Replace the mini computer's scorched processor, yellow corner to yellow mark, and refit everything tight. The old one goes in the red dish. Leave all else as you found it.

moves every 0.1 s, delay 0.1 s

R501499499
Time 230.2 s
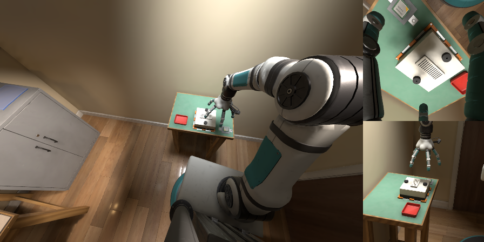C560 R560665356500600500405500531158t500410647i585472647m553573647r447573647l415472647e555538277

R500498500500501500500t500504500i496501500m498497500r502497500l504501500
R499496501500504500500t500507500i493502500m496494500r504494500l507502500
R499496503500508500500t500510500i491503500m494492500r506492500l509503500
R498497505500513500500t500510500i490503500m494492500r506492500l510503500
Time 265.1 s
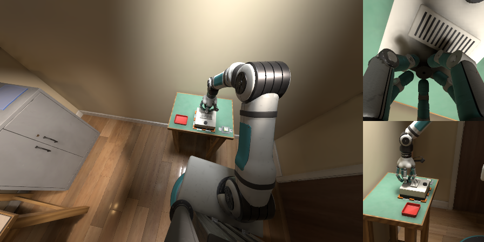C560 R548690381501600500419501559032t500476647i522493646m514519646r486520647l477493646e551558305

R501499499500554500500
R500499499501554500500
R501499499501555500500
R500498499500555500500
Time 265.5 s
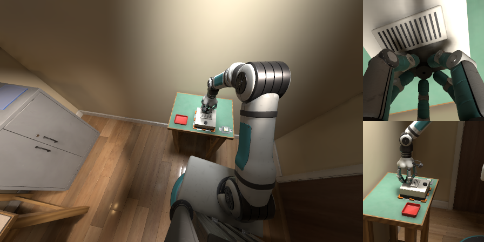C560 R548690381500600500496500600032t500476647i522493646m514519646r486520647l477493646e551558305

R501499498500554500500
R501499498500554500500
R501499499501554500500
R500499499501553500500t500501500i499500500m499499500r501499500l501500500
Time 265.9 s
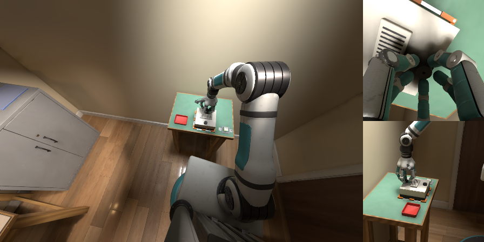C560 R548690381501600500569500573032t500476647i522493646m514519646r486520647l477493646e551558305

R500499499501545501500t500505500i496501500m497496500r503496500l504501500
R501499499500533501500
R501499499500518500500t500505500i496501500m497496500r503496500l505501500
R500499499500505500500t500501500i495501500m497496500r503495500l505502500
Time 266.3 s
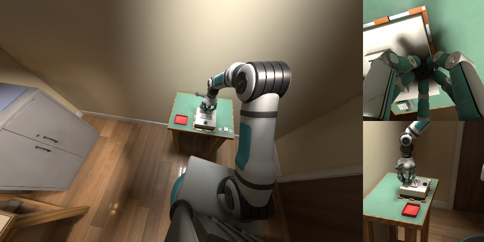C560 R548690381500600500599500516026t500479647i520494646m512517647r488517647l479493647e551558305

R500498499500491500500t500500499m497496500r503496500l505502500
R501499499500478500500t500502499i499500499m499499499r501498499l502501499
R501499499500464500500t500506498i495502497m497495497r504495496l506502497
R501499499500453500500t500509496i490503494m495492494r507491493l510504493
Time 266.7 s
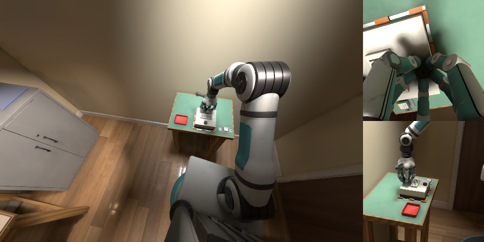C560 R548690381500600500597500525022t500479647i518494647m510515647r489515648l482494648e551558305

R501499499500447500500t500510495i487503493m493490493r508490493l512504493
R501499499500445500500
R501498499500445500500t500509496l510504494
R501498499500446500500
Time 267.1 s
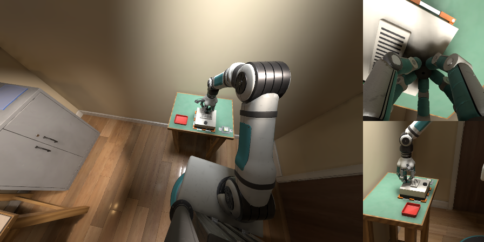C560 R548690381500600500554500584020t500481646i518495646m510514646r490514646l483494646e551558305

R501498499500446500500
R501498498500445500500
R501498498500445500500
R501498499500446500500
